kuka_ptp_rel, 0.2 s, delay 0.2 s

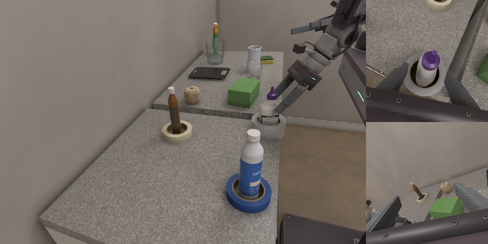R joints 92 53 103 56 100 40, 264 -430 273, 84 54 -7, 49 -80 -34, 110. L joints -64 40 126 101 -35 155, 335 -43 112, 55 16 -82, 27 -96 -1, 75. Torso joints 766. Camera 355 682 490, 35 -77 -53, -93 -36 -9

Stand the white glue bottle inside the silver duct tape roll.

L: PTP_REL {A1 -1.20, A2 -7.45, A3 -0.76, A4 9.12, A5 -4.40, A6 -10.62}
L: GRIP(109.8)
